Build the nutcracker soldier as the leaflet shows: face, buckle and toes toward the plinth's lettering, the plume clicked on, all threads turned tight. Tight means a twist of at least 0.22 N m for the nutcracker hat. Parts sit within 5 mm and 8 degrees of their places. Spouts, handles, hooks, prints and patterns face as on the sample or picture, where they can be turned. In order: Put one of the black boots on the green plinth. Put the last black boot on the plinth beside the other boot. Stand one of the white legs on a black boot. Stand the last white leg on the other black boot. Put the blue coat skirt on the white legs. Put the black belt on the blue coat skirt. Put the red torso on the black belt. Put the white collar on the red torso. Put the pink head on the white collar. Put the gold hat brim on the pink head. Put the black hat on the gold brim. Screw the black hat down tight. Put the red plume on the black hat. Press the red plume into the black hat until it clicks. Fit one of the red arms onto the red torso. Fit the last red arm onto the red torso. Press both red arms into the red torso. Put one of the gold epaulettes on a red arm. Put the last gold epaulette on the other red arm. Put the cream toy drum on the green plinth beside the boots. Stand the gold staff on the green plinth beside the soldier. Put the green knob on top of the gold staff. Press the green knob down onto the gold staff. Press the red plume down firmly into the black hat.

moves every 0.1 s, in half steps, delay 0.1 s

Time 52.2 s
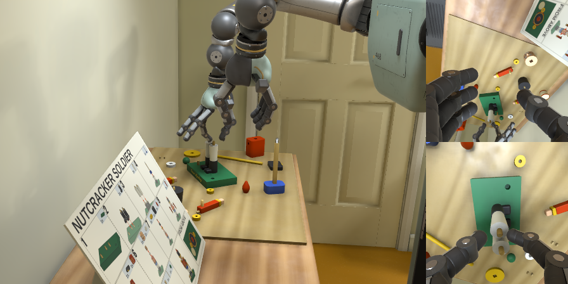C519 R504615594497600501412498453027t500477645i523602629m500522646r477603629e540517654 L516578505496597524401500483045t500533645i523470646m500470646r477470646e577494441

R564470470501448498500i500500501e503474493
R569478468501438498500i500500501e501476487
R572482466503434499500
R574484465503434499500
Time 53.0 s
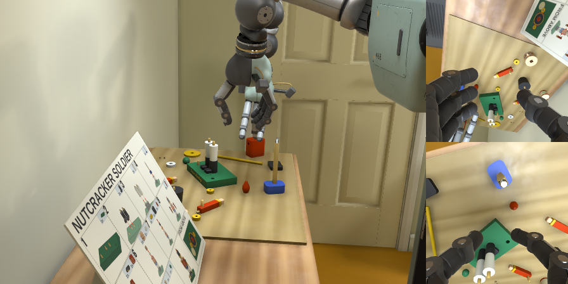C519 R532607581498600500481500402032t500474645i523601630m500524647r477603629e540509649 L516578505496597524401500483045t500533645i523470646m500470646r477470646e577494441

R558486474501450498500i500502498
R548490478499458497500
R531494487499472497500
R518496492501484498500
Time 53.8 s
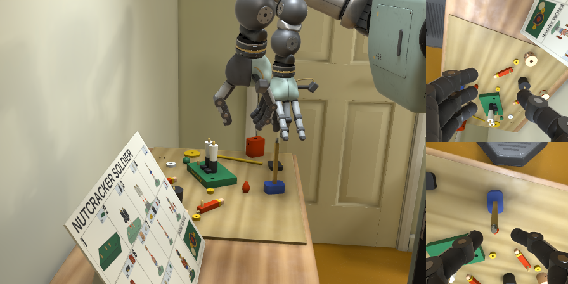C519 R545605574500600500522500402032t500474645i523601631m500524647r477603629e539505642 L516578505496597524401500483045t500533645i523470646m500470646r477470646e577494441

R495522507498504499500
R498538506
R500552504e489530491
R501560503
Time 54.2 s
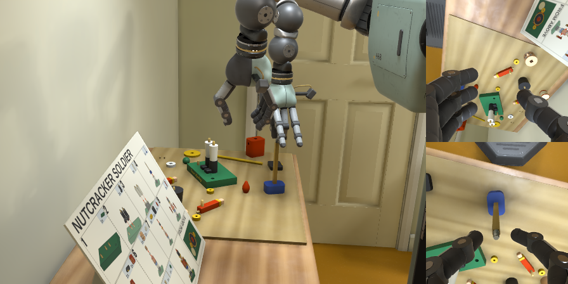C519 R544611575500600499520499402032t500474645i523601631m500524647r477603629e538508642 L516578505496597524401500483045t500533645i523470646m500470646r477470646e577494441

R502562501
R502560501
R502556501t500502500i500502498m500498500
R502544501t500505500m500495500
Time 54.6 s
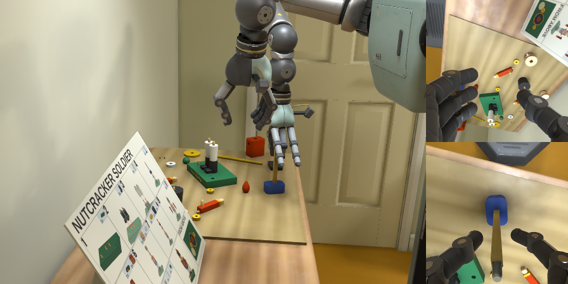C519 R544624575500600500520500402032t500474645i523601631m500524647r477603629e535517640 L516578505496597524401500483045t500533645i523470646m500470646r477470646e577494441

R502530501
R502518501t500505500m500495500
R504510501t500505500m500495500
Rt500505500m500495500
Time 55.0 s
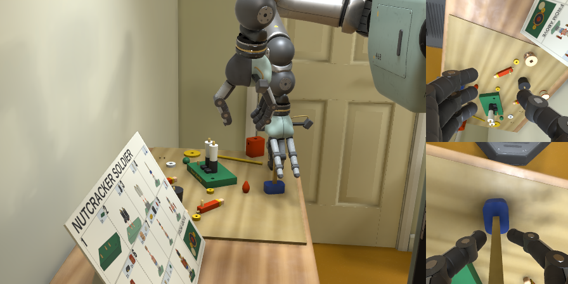C519 R544631575500600500520500402022t500479645i523600631m500519647r477603629e534522638 L516578505496597524401500483045t500533645i523470646m500470646r477470646e577494441

Rt500505500m500495500
Rt500505500m500495500
Rt500505500m500495500
Rt500505500m500495500
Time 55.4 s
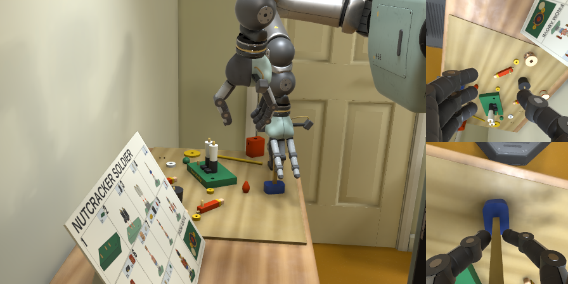C519 R544631575500600499520499402011t500484645i523600631m500513647r477603629e534523638 L516578505496597524401500483045t500533645i523470646m500470646r477470646e577494441

Rt500505500m500495500
Rt500505498i500502498m500493497
Rt500515492i500499500m500476487r500497503
R502498501t500525486i500497503m500463475r500494505
R502490501500502500500t500527483i500494505m500460471r500494505
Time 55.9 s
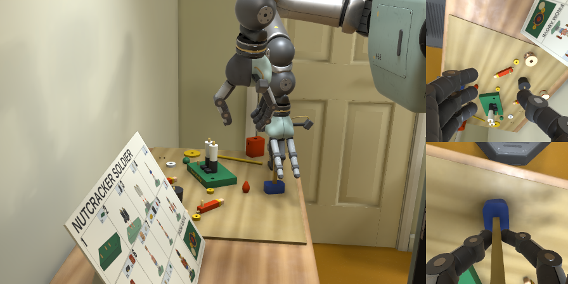C519 R544631575500600499520499402005t500488645i523599632m500510647r477602629e534523638 L516578505496597524401500483045t500533645i523470646m500470646r477470646e577494441

R499478502500504500500t500527484i500494504m500460471r500494505
R496456505500512500500i500494504r500494505
R491438507500524500500i500495503r500494505e513456516
R476426516500540500500i500493504r500493505
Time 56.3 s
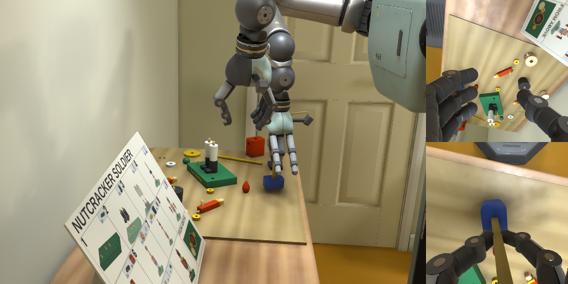C519 R543626575500600499516499401003t500489644i523592638m500510646r477596635e535520640 L516578505496597524401500483045t500533645i523470646m500470646r477470646e577494441

R460422525500554500500
R441430534501562498500i500493504
R427440542501564498500i500493503r500498501e526460532
R421452546503566499500e524456525
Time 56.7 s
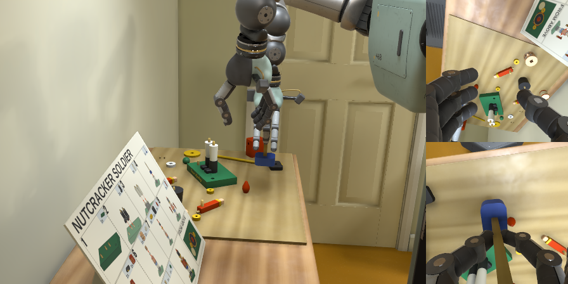C519 R534611580500600499479500402003t500489644i523585642m500510646r477589640e539511648 L516578505496597524401500483045t500533645i523470646m500470646r477470646e577494441

R419458547502566501500i500495502r500497501e520472521
R417460546502566501500r500496502e513486516
R416460548502564501500i500498501r500495502e512476503
R424470545502558501500r500494503e506480496
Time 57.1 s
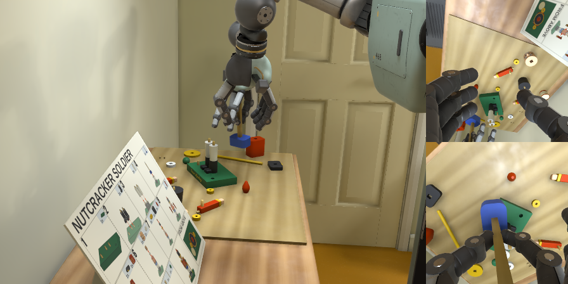C519 R516601590501600500434501425003t500489644i523579644m500510646r477586641e544504653 L516578505496597524401500483045t500533645i523470646m500470646r477470646e577494441

R430480539500554500500e499494493
R449496529500540500500t500525485r500495502
R467506519501526503500
R485510509501512503500
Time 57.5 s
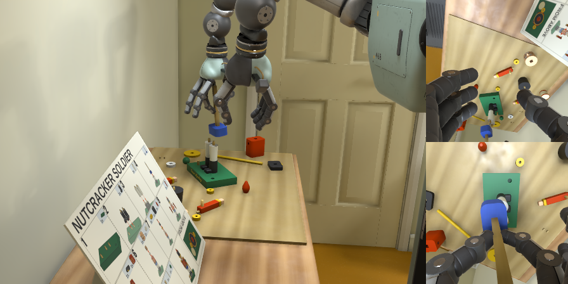C519 R501597598502600500410502456003t500489644i523578645m500510646r477580644e545502653 L516578505496597524401500483045t500533645i523470646m500470646r477470646e577494441

R497510503
R502506501
hold
hold
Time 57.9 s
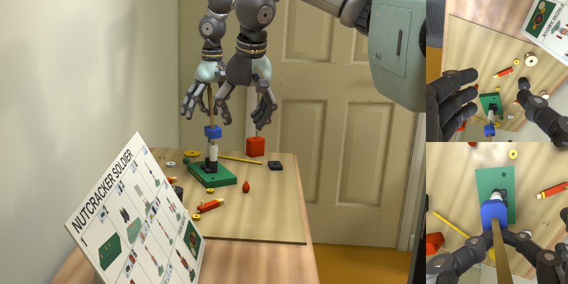C519 R499599600501600501408501461003t500489644i523578645m500510646r477578645e544503653 L516578505496597524401500483045t500533645i523470646m500470646r477470646e577494441

R504500500498500506500
R506500500496500511500
R506498502495498513500
R506498502496498511500
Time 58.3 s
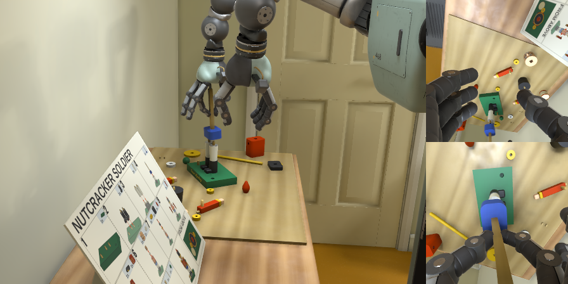C519 R499600599497600499408497461003t500489644i523578645m500510646r477578645e545504655 L516578505496597524401500483045t500533645i523470646m500470646r477470646e577494441

hold
R503500499499500502500
hold
hold
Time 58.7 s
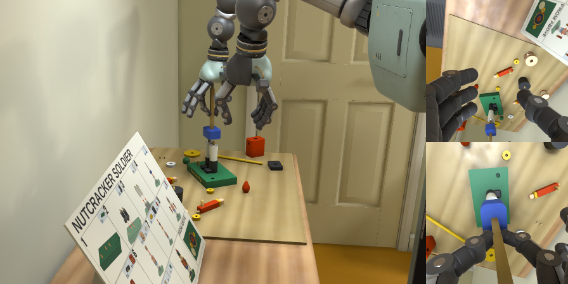C519 R499600599492600497409491460003t500489644i523578645m500510646r477578645e547504658 L516578505496597524401500483045t500533645i523470646m500470646r477470646e577494441

R504500501
R504504501
R504506501
R502508501
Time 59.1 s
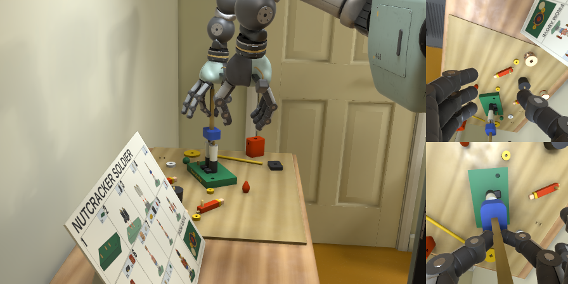C519 R499601599492600497409491460003t500489644i523578645m500510646r477578645e546505658 L516578505496597524401500483045t500533645i523470646m500470646r477470646e577494441

R502512501
R503514499
R503514499t500525486m500459470
R502516501
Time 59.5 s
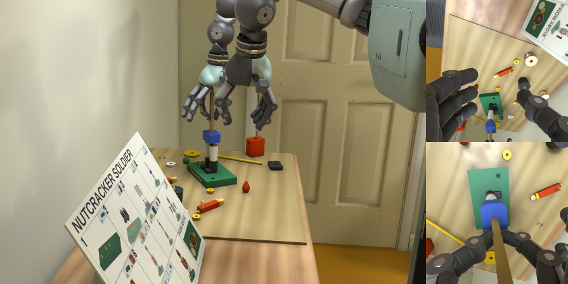C519 R499603599492600497409491460003t500489643i523578645m500510646r477578645e546506658 L516578505496597524401500483045t500533645i523470646m500470646r477470646e577494441

R504520501
R504522501
R504522501
R504518501
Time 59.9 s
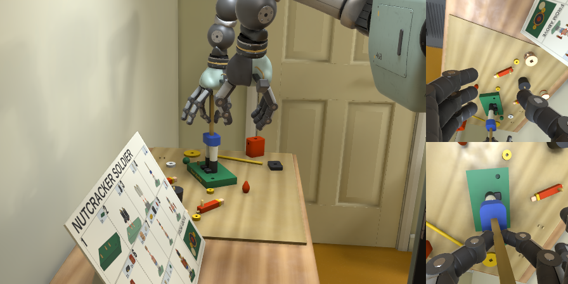C519 R499605599491600497409491460003t500490643i523578645m500510646r477578645e545507658 L516578505496597524401500483045t500533645i523470646m500470646r477470646e577494441

R504516501
R504516501
hold
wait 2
R506512502
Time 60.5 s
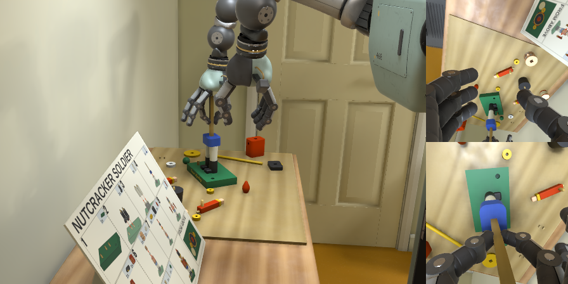C519 R499606599491600497409491460003t500490643i523578645m500510646r477578645e545508658 L516578505496597524401500483045t500533645i523470646m500470646r477470646e577494441

R506510502
R506506502t500519491m500467480
R506504500t500507497m500488495
R506500500t500499500m500499500
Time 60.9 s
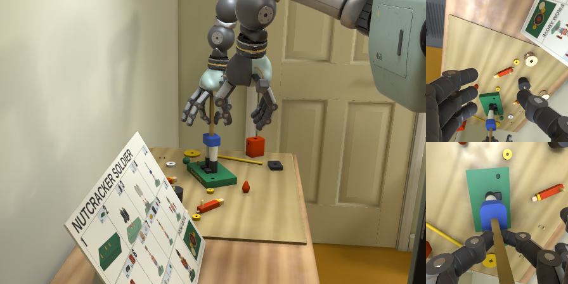C519 R499606599491600497409491460003t500489643i523578645m500510646r477578645e545508658 L516578505496597524401500483045t500533645i523470646m500470646r477470646e577494441

Rm500501500e500494496
R504498500t500499500
hold
R502494501t500497500i500502499m500502499r500502499
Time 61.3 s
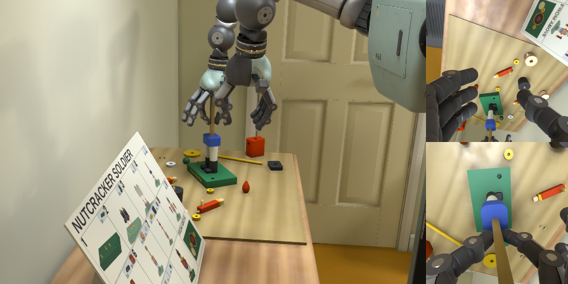C519 R500606599492600497409491460008t500488644i523578645m500513647r477578645e545507658 L516578505496597524401500483045t500533645i523470646m500470646r477470646e577494441

R502488501t500495499m500503499
R502478501500496500500m500504499
R504466501502486501500t500497500i500506497m500503500r500506497
R504458501506474502500t500498501i500514492r500514492
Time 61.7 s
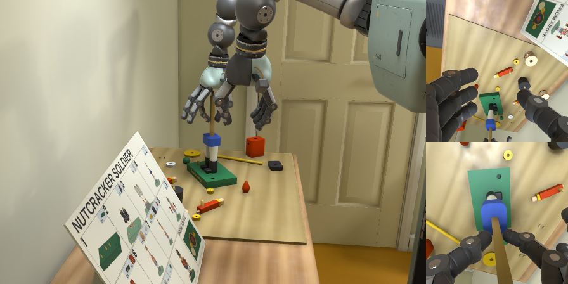C519 R500603599492600497409491459013t500484643i523579644m500515646r477579644e546506658 L516578505496597524401500483045t500533645i523470646m500470646r477470646e577494441

R503454499508458501500i500516490m500501501r500517490
R503456499511448500500t500499501i500515490r500513492
R503456499511440500500t500499501i500511492r500509494e506462474
R503458499513434499500t500497501i500508494m500503500r500508494
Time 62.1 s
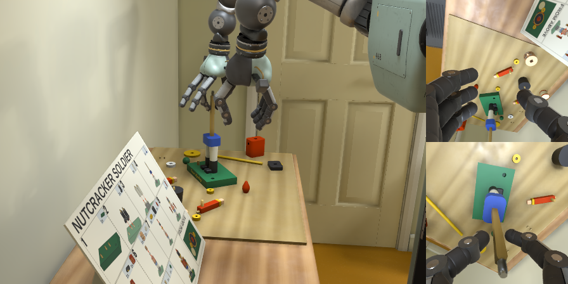C519 R500594599492600500425494434018t500482644i523594635m500517646r477594636e548500656 L516578505496597524401500483045t500533645i523470646m500470646r477470646e577494441

R504458501513432499500t500493500m500506500
R504460501512434498500t500490500m500509500
R507462503512434496500t500488500m500511500r500501499
R513464505515432495500t500488500m500512500e512464477
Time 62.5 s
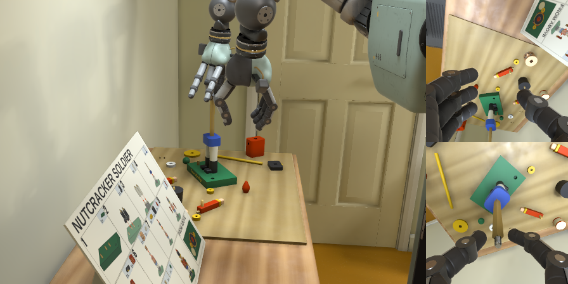C519 R500585599491600505465501406027t500477645i523602630m500522647r477602630e550492652 L516578505496597524401500483045t500533645i523470646m500470646r477470646e577494441

R521472506513434494500t500488500m500512500e514466482
R527482509513434494500m500508500r500502498e513474488
R530496512514432493500e511482494
R532506513512432492500e506488496
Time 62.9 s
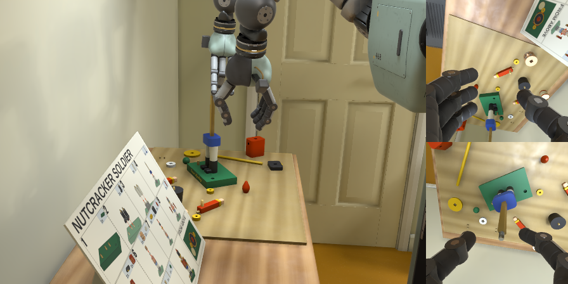C519 R504579601491599510516511402052t500465645i523602630m500535647r477601631e553485650 L516578505496597524401500483045t500533645i523470646m500470646r477470646e577494441

R532516513512434492500e503492497
R530522512512438492500e500496494
R530524510513436490500
R530524510513436490500
